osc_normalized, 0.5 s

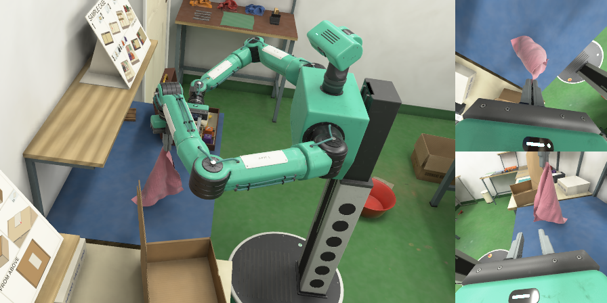R 526 -110 972, -3 93 -38, 100 4 1, 33. L 590 129 1057, -2 8 -100, -91 -42 -2, 2. Base. Camera 417 1350 2007, -3 -79 -61, -99 -6 13

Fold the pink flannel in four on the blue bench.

[0.000, 0.000, 0.000, 0.000, 0.000, 0.000, 0.41, -0.101, -0.007, 0.275, 0.173, 0.069, -0.317, 0.95, 0.000, 0.000, 0.000]
